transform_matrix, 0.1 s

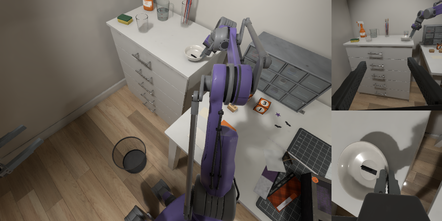R 381 -731 887, 39 -16 -91, -91 -21 -36, 3. L 449 110 1025, 23 -97 -7, -97 -23 3, 80. Camera 10 -50 1477, 38 -38 -84, -71 -70 0
right matrix: 0.137 -0.910 0.391 0.381 -0.964 -0.213 -0.158 -0.731 0.227 -0.356 -0.907 0.887; gripper: 0.003
left matrix: 0.045 -0.972 0.229 0.449 -0.064 -0.232 -0.971 0.110 0.997 0.029 -0.072 1.025; gripper: 0.080

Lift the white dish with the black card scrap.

right matrix: 0.137 -0.909 0.393 0.381 -0.964 -0.214 -0.158 -0.727 0.227 -0.357 -0.906 0.911; gripper: 0.000
left matrix: 0.044 -0.972 0.229 0.449 -0.063 -0.232 -0.971 0.110 0.997 0.029 -0.072 1.025
